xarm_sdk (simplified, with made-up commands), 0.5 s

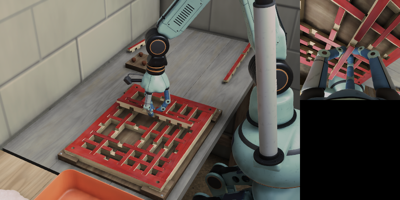R 284 196 69, 0 7 -100, 0 -100 -7, 15, tips 0 -19 147, 11 8 145, -12 8 146. Base. Camera -245 1161 889, 40 -71 -58, -87 -49 0
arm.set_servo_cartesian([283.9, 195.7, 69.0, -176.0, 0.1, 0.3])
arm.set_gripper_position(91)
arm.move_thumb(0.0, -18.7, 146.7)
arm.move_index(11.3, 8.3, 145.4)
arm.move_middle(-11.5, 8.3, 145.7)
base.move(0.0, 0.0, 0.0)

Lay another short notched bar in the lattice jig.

arm.set_servo_cartesian([284.7, 195.5, 58.1, -176.0, 0.0, 0.7])
arm.set_gripper_position(4)
arm.move_thumb(0.0, -10.9, 143.4)
arm.move_index(7.4, 3.5, 143.1)
arm.move_middle(-7.4, 3.4, 143.3)
base.move(0.0, -0.1, 0.0)
